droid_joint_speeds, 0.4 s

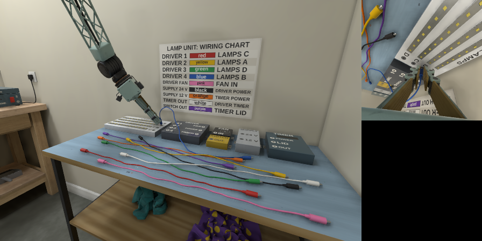R joints 2 49 102 -79 31 127, 925 -201 904, 31 -52 -80, 85 52 0, 12. Torso joints 145. Camera 185 -648 1155, 89 36 -29, 38 -92 0

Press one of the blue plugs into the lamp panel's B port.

[0.00, 0.01, -0.03, 0.02, 0.00, -0.02, 1.00, 0.000]
